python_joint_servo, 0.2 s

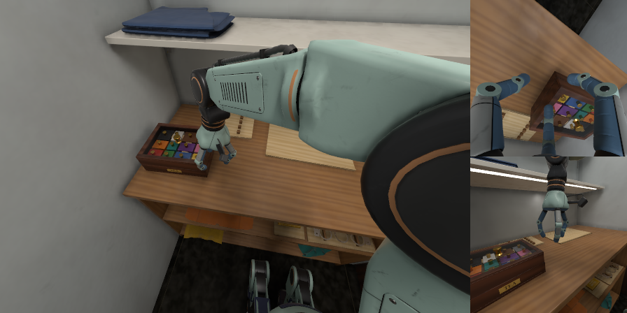R joints -42 14 89 -4 64 -48, 373 345 146, 0 11 -99, -1 99 11, 69, tips 0 -42 147, 37 21 147, -37 21 147. Torso joints 117. Base. Camera 66 222 560, 62 10 -78, 16 -99 0
arm.servo_j([-0.739, 0.241, 1.555, -0.068, 1.115, -0.833])
arm.gripper.move(0.069)
arm.move_thumb(0.000, -0.042, 0.147)
arm.move_index(0.037, 0.021, 0.147)
arm.move_middle(-0.037, 0.021, 0.147)
torso.move(0.117)
base.move(0.000, 0.000, 0.000)

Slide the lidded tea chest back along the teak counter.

arm.servo_j([-0.803, 0.227, 1.488, -0.141, 1.257, -0.751])
arm.gripper.move(0.070)
arm.move_thumb(0.000, -0.043, 0.147)
arm.move_index(0.038, 0.021, 0.147)
